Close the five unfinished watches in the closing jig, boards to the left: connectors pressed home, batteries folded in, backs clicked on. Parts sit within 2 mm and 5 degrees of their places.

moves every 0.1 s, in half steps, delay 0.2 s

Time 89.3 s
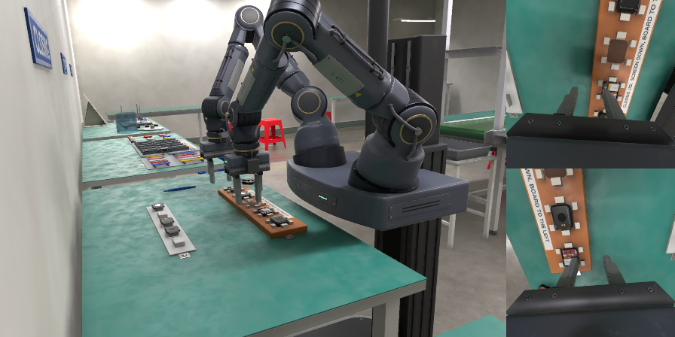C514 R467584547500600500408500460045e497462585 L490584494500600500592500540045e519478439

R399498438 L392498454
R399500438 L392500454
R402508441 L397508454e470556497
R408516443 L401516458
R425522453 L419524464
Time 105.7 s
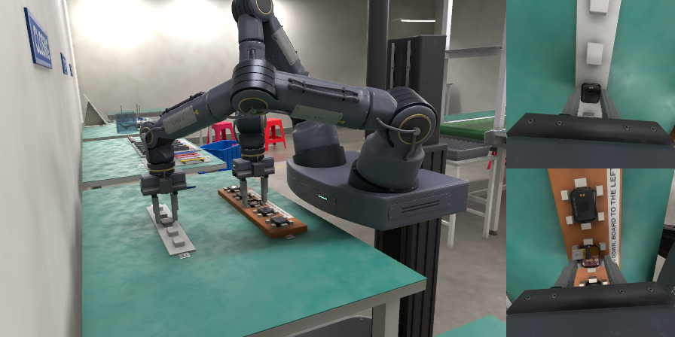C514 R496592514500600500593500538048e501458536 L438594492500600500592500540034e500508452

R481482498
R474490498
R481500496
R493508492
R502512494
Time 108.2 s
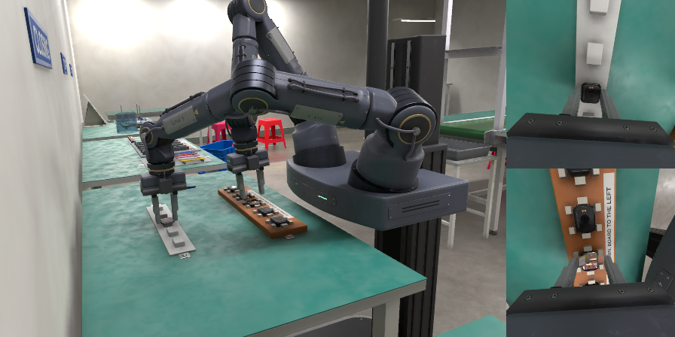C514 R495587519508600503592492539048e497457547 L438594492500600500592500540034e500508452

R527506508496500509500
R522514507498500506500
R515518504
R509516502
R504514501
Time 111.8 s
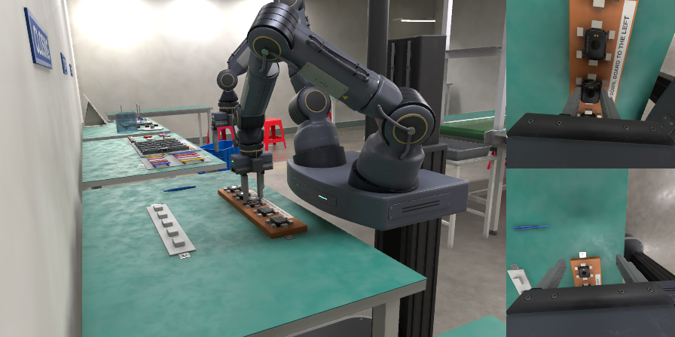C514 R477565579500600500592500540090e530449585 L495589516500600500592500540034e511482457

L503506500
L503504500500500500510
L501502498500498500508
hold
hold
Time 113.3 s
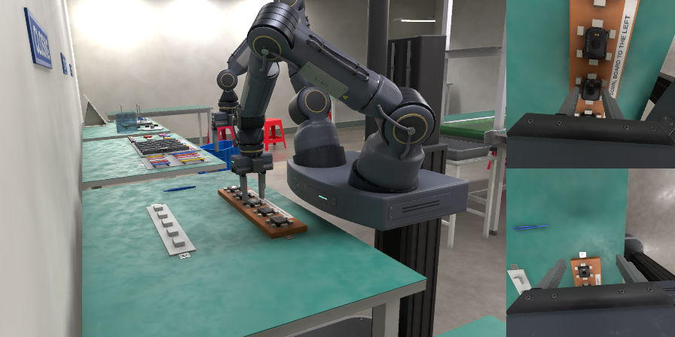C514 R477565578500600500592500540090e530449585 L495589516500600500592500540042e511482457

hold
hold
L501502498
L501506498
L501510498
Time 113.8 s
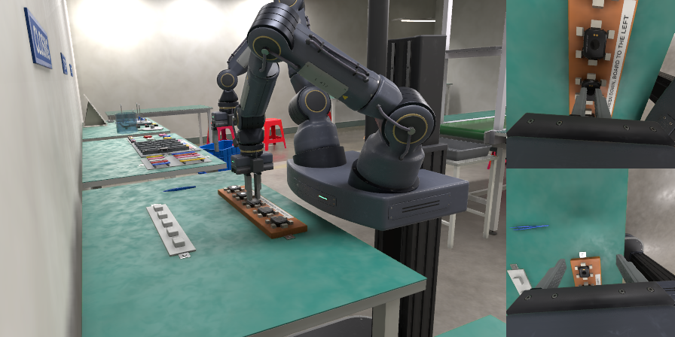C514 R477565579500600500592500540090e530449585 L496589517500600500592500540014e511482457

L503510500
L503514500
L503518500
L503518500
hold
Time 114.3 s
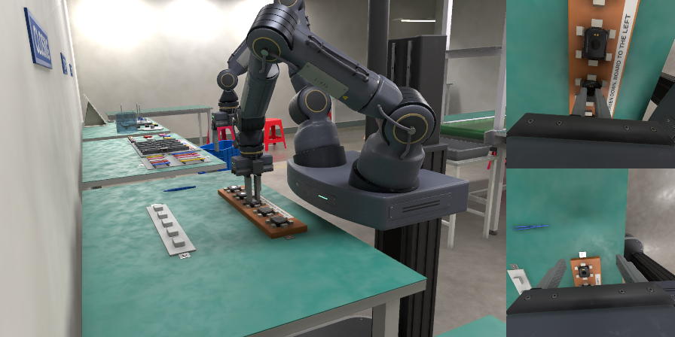C514 R477564578500600500592500540090e530449585 L495590516500600500592500540014e511482458

hold
L503492500
L503468500500498500540
L503452500502500501540
L504444498502500501540
L504430498500500500540e522472477
L503412500500500500540
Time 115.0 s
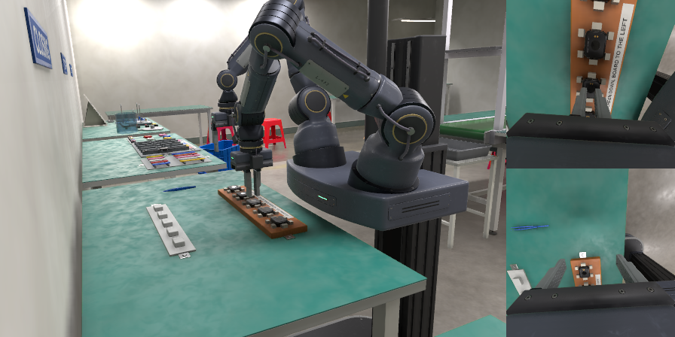C514 R476565579500600500592500540090e531449585 L495585517500600500592500540014e513480456

L500416500500500500540
L501434498500500500537
L503460500
L503480500
L503494500
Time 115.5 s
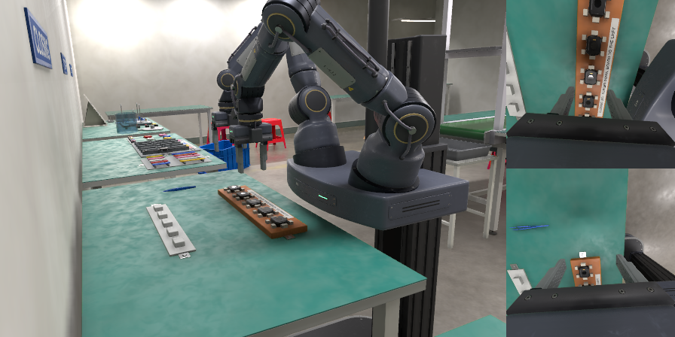C514 R477565579500600500592500540090e530449585 L495567516500600500592500540065e520472451

hold
hold
hold
hold
hold
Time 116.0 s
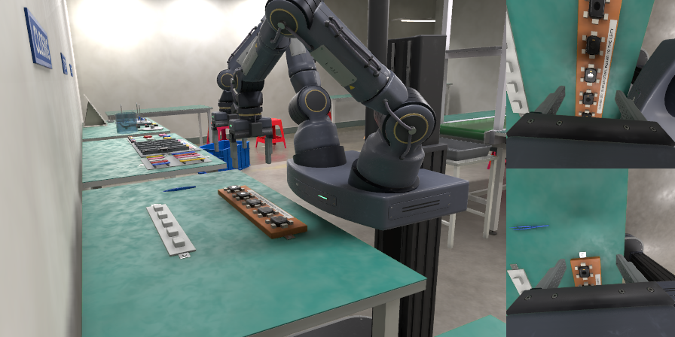C514 R477565579500600500592500540090e530449585 L496564516500600500592500540091e521471451

hold
hold
hold
hold
hold
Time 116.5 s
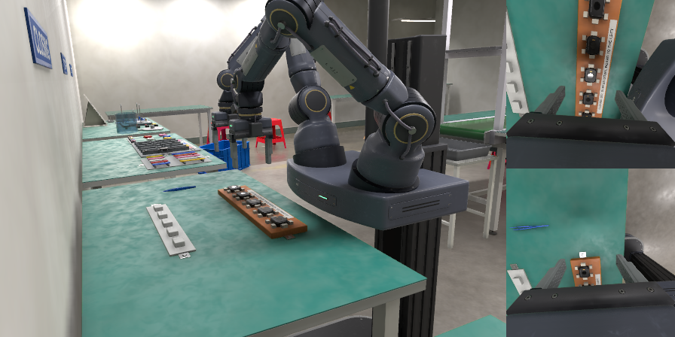C514 R477565579500600500592500540090e530449585 L496565516500600500592500540091e521471451

done
